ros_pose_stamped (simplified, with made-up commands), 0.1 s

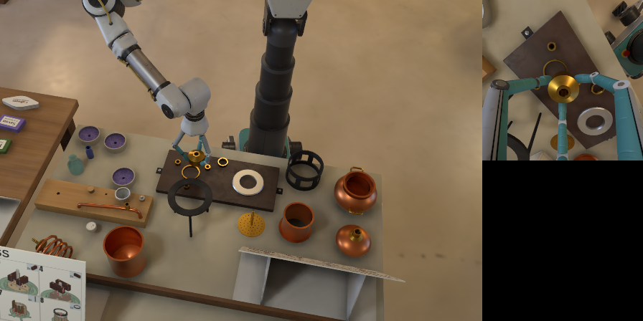R 345 -300 103, 0 0 -100, -20 98 0, 46, tips 0 -28 199, 26 15 199, -27 15 199. Base. Camera 1340 -270 1365, -61 7 -79, 5 100 6
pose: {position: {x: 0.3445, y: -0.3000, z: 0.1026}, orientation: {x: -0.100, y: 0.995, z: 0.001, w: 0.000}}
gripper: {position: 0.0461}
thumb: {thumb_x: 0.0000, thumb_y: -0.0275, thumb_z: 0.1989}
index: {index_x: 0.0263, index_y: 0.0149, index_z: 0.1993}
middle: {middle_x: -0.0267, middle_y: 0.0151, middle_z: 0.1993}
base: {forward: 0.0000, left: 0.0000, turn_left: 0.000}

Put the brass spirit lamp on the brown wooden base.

pose: {position: {x: 0.3628, y: -0.2306, z: 0.1025}, orientation: {x: -0.122, y: 0.993, z: 0.001, w: 0.000}}
gripper: {position: 0.0314}
thumb: {thumb_x: 0.0000, thumb_y: -0.0114, thumb_z: 0.1947}
index: {index_x: 0.0041, index_y: 0.0021, index_z: 0.1930}
middle: {middle_x: -0.0046, middle_y: 0.0023, middle_z: 0.1930}
base: {forward: 0.0000, left: -0.0001, turn_left: 0.000}
